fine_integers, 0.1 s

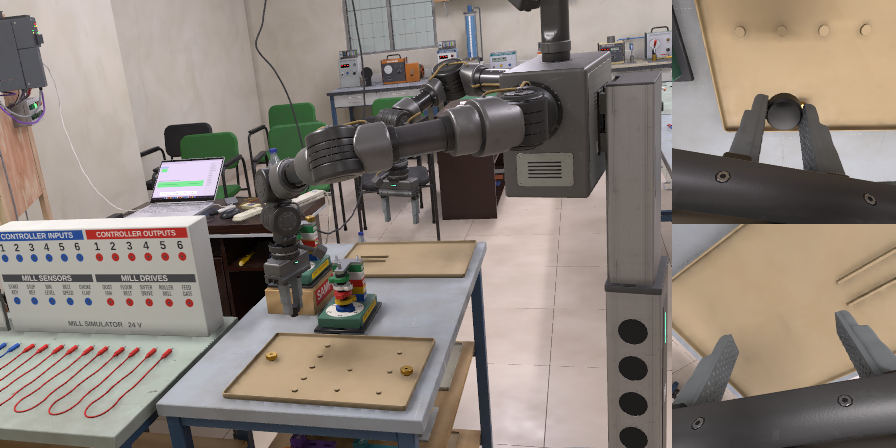R 550 -199 152, 0 0 -100, 99 -14 0, 86. L 566 412 129, 1 0 -100, 9 100 0, 28. Base. Camera -292 1690 746, 47 -84 -27, -88 -46 -12
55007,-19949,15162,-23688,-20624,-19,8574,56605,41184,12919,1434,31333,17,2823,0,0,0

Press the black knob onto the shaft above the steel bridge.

55035,-19989,15136,-23685,-20620,-25,8574,56459,36481,15330,1432,31374,-9,1218,-2,0,-2
